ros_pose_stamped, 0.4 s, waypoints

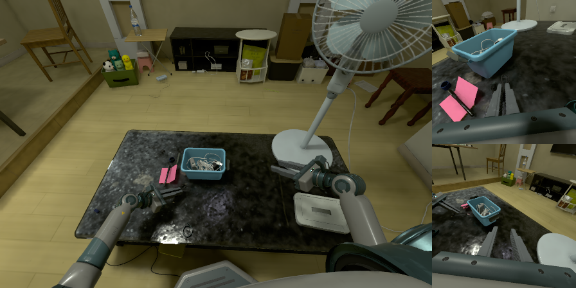R 485 -375 275, 76 36 -55, 43 -90 0, 36. L 590 64 50, 34 -74 -58, -91 -41 0, 8. Base. Head -14 49. Camera 129 -20 907, 64 -16 -75, -24 -97 0
right_pose: {position: {x: 0.4847, y: -0.3750, z: 0.2748}, orientation: {x: -0.859, y: -0.192, z: -0.464, w: 0.105}}
right_gripper: {position: 0.0363}
left_pose: {position: {x: 0.5896, y: 0.0636, z: 0.0500}, orientation: {x: 0.744, y: -0.484, z: 0.387, w: 0.249}}
left_gripper: {position: 0.0084}
base: {forward: 0.0000, left: 0.0000, turn_left: 0.000}
head: {pan: -0.242, tilt: 0.850}

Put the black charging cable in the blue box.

right_pose: {position: {x: 0.4849, y: -0.3759, z: 0.2756}, orientation: {x: -0.859, y: -0.192, z: -0.464, w: 0.105}}
left_pose: {position: {x: 0.5837, y: 0.0788, z: 0.1460}, orientation: {x: 0.743, y: -0.485, z: 0.387, w: 0.252}}
left_gripper: {position: 0.0000}
base: {forward: 0.0000, left: -0.0002, turn_left: 0.001}
